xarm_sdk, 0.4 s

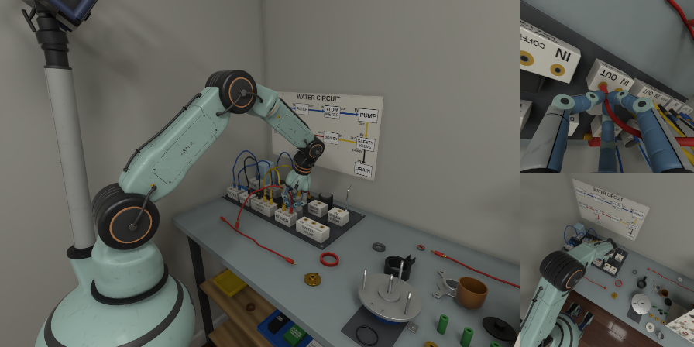R 542 14 88, -5 29 -96, 1 96 29, 1, tips 0 -12 145, 6 4 146, -4 4 146. Base. Camera -154 -593 590, 62 69 -38, 73 -68 -5
arm.set_servo_cartesian([542.0, 14.2, 87.9, 163.1, -2.8, 180.0])
arm.set_gripper_position(6)
arm.move_thumb(0.0, -12.1, 144.7)
arm.move_index(6.3, 4.5, 145.8)
arm.move_middle(-3.9, 4.0, 145.8)
base.move(0.0, 0.0, 0.0)

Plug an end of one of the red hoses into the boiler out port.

arm.set_servo_cartesian([539.8, 18.5, 72.1, 162.8, -3.1, 180.0])
arm.set_gripper_position(84)
arm.move_thumb(0.0, 3.8, 136.3)
arm.move_index(-18.0, -10.1, 127.4)
arm.move_middle(18.1, -10.4, 127.4)
